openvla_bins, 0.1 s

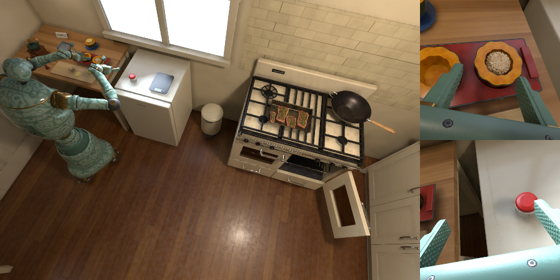R -801 -589 1813, 17 -37 91, 96 25 -8, 110. L -1093 -738 1969, 43 -24 87, 80 56 -23, 69. Base. Camera 2474, 4 -44 -90

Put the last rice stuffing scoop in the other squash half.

128 128 128 128 128 128 255 112 135 122 128 126 125 163 128 128 128
